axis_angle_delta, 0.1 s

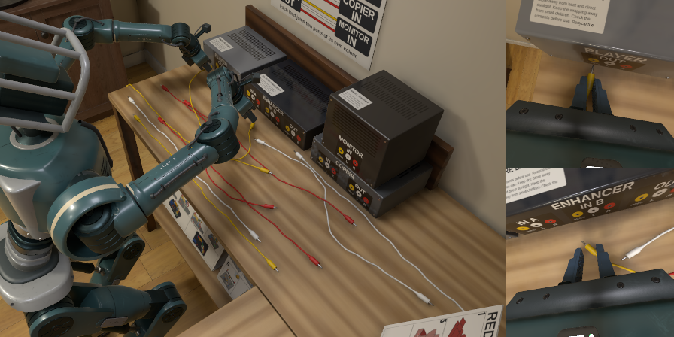R 631 28 52, 50 -2 -87, -4 -100 0, 23. L 669 336 49, 51 13 -85, -3 -99 -17, 10. Base. Camera -39 -844 993, 42 53 -73, 80 -60 2

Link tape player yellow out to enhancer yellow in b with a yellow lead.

right position: -0.3 0.0 0.8; rotation: 0.07 1.00 0.06 0.2
left position: 0.0 0.0 0.0; gripper: 0.0
base: 0.0 0.0 0.0
